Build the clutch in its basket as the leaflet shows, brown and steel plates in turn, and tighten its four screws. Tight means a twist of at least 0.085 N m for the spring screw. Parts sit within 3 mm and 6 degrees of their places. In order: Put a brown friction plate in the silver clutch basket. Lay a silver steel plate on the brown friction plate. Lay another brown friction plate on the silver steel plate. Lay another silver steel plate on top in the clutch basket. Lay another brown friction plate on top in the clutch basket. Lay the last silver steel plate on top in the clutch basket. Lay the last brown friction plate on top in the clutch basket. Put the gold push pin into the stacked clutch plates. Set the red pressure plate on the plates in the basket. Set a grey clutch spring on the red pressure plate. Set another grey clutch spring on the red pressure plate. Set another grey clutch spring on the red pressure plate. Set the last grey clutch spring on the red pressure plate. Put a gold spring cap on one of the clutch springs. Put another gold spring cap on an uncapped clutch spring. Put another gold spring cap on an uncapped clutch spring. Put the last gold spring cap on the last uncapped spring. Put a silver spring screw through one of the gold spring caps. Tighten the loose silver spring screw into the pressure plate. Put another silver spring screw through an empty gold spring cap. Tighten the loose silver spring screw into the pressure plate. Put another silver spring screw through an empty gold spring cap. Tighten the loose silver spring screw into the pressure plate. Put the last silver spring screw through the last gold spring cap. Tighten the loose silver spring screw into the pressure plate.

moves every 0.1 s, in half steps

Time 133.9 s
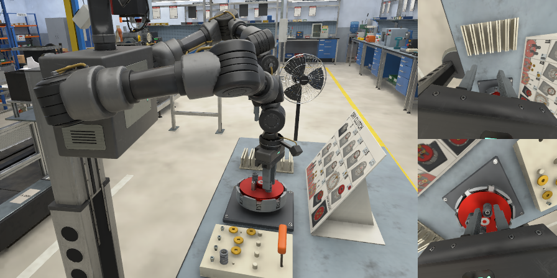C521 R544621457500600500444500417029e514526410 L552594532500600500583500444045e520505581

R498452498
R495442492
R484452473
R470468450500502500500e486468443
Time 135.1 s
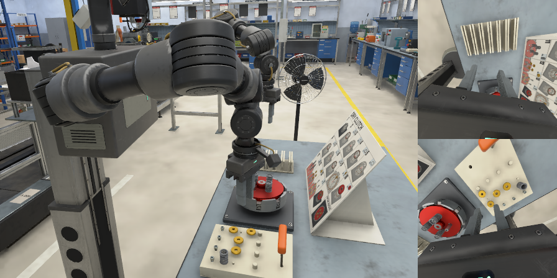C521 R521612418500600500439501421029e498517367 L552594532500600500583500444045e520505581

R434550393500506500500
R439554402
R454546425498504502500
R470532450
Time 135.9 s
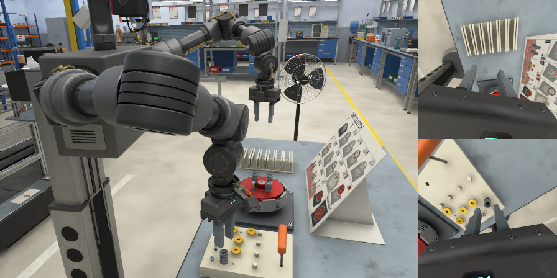C521 R508623396500600500437500423029e484525349 L552594532500600500583500444045e520505581

hold
R500506500500504500500
R498514502500506500500
R498526502500510500500
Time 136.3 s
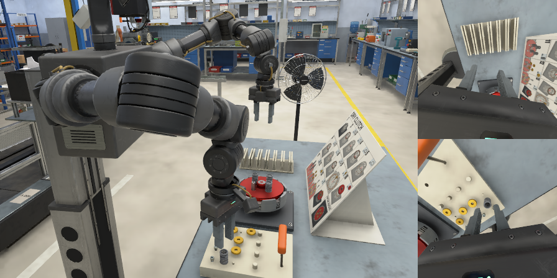C521 R508625396500600500435500424029e485526349 L552594532500600500583500444045e520505581

R498536502500512500500
R500542500500512500500
R500542500
R500532500
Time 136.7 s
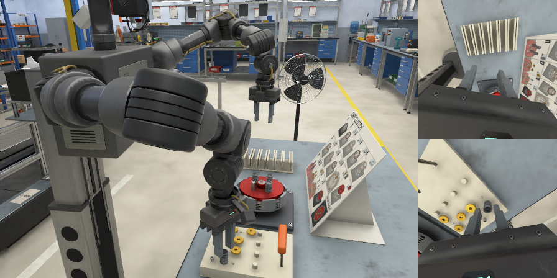C521 R508632397500600500430500428029e486531349 L552594532500600500583500444045e520505581

R498522500
R500510500
hold
hold
R498500500500500498471
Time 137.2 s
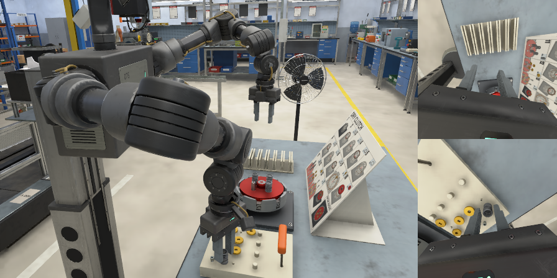C521 R507635397500600500430500428029e487533349 L552594532500600500583500444045e520505581

hold
hold
hold
hold
hold
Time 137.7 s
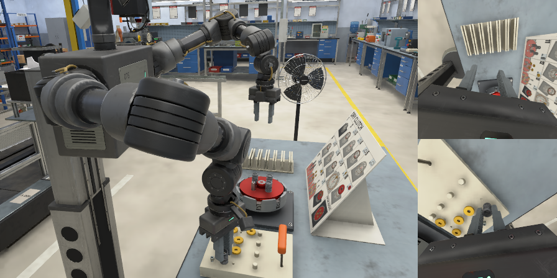C521 R507635397501600500430500428020e487534349 L552594532500600500583500444045e520505581

R500488500
R500474502e498476502
R505450508e498458504
R507432519500500502500e503446512
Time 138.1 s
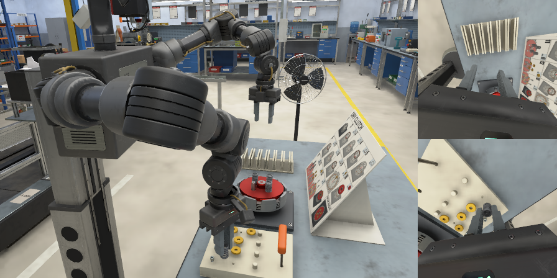C521 R508629397501600500430500428020e486530349 L552594532500600500583500444045e520505581

R517416541e514440527
R523414560e525436544
R532426586e543442569
R540444605e557456590
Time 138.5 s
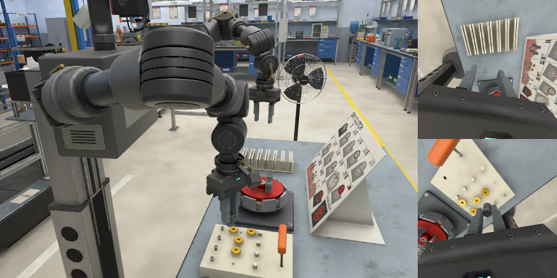C521 R513614409500600500430500429020e491518357 L551594532500600500583500444045e520505581

R547470619e566476605
R549486623e565490611
R549498625e559498614
R549500623
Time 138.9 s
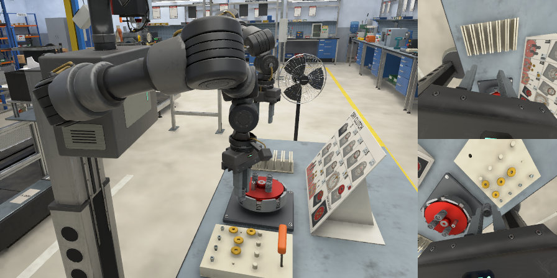C521 R522611432499600500430499429020e503515378 L552594532500600500583500444045e520505581

R547500621
R545500617
R540500601
R532500582
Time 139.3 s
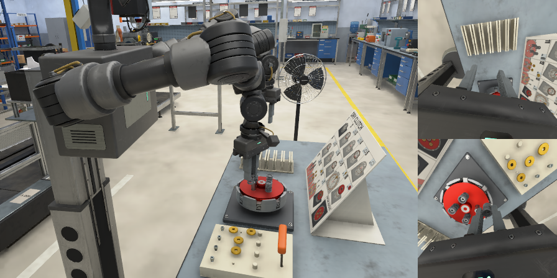C521 R530611453499600499430499429020e510517399 L552594532500600500583500444045e520505581

R522500554
R513500535
R507504516
R502508506
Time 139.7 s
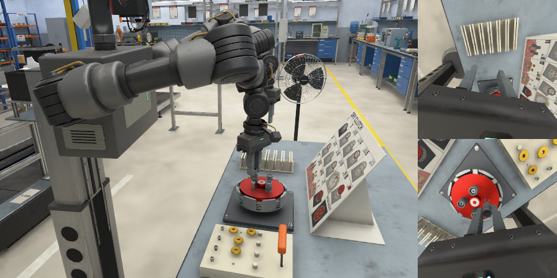C521 R533612459500600500430500429020e512518407 L552594532500600500583500444045e520505581

R500508500
R500506500
R500504500
hold
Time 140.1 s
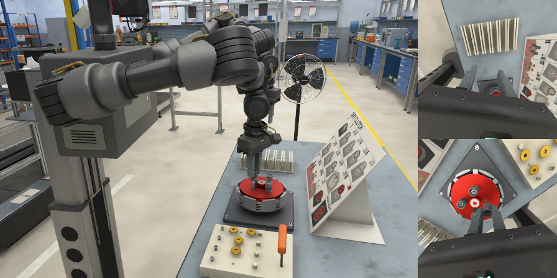C521 R533613459500600500430500429020e512519407 L552594532500600500583500444045e520505581

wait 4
R498502500
R498506500
R498510500
R500512498
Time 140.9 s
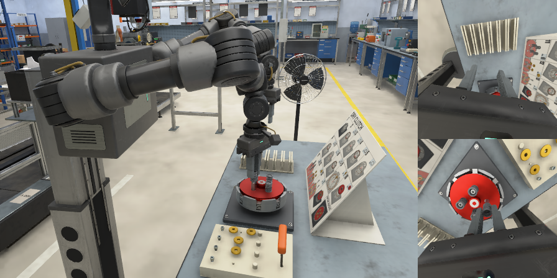C521 R533614460500600500430500429020e512520408 L552594532500600500583500444045e520505581

R500512498
R500512500e500500502
R500510500
R500510500
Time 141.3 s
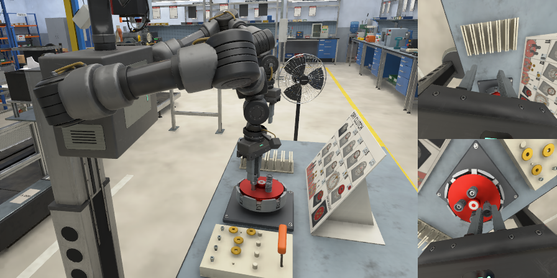C521 R533616459500600500430500428020e512521408 L552594532500600500583500444045e520505581

R500510500
R500512500
R500512500
R500512500
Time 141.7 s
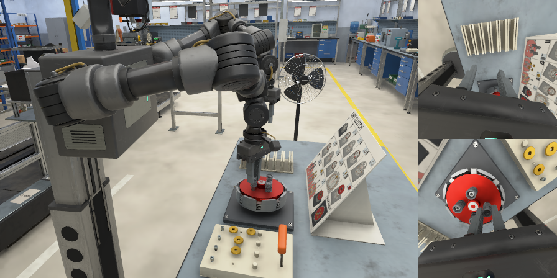C521 R533619459500600500430500428020e513522408 L552594532500600500583500444045e520505581

R500512500
R498512500
R498512500
R500508500
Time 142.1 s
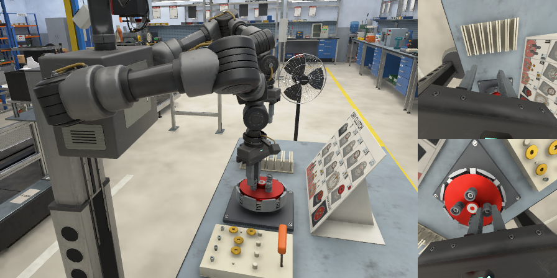C521 R533621460500600500430500429020e513524409 L552594532500600500583500444045e520505581

R500504500
hold
hold
hold
R500500498500500500515
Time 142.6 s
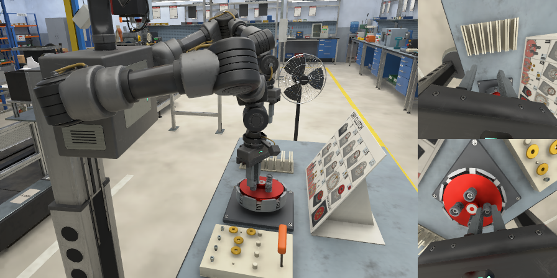C521 R533622460500600500430500429020e513525409 L552594532500600500583500444045e520505581

R500500498500500500509
hold
hold
hold
hold
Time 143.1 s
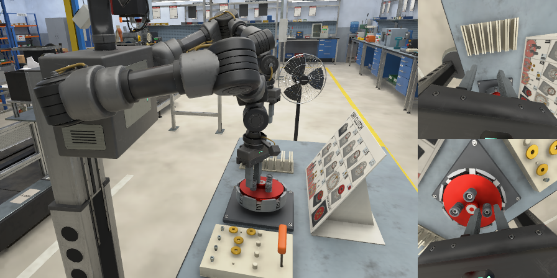C521 R533622459500600500430500428029e513525408 L552594532500600500583500444045e520505581

R500486500
R500470500500500500506
R500450496
R497444488
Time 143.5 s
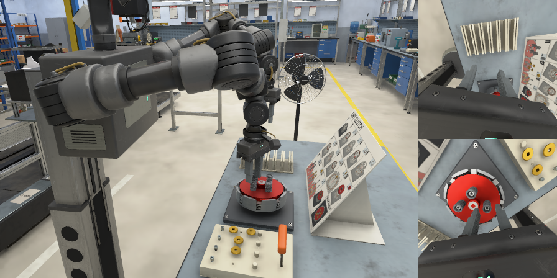C521 R533616459500600500430500429035e513521408 L552594532500600500583500444045e520505581

R493460462
R489490435
R486526399
R483550379e482524393
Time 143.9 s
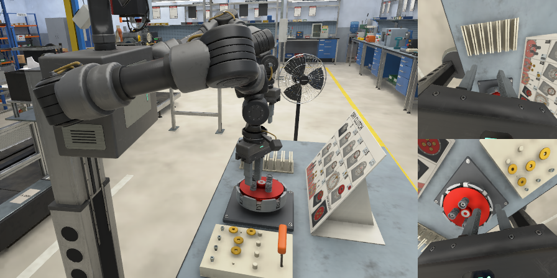C521 R531615446500600500430500429035e510519397 L552594533500600500583500444045e520505581

R482566371e478534391
R481564377e472534396
R485552405e476532422
R489534437e482522449
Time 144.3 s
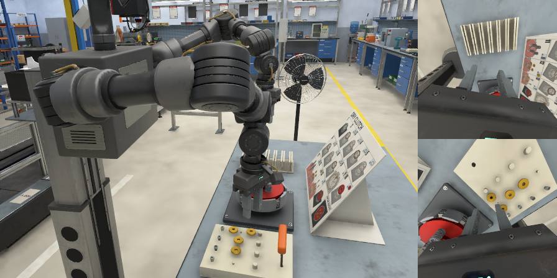C521 R528626425500600500430500429035e506525378 L552594532500600500583500444045e520505581

R496516470
hold
R500500500
hold
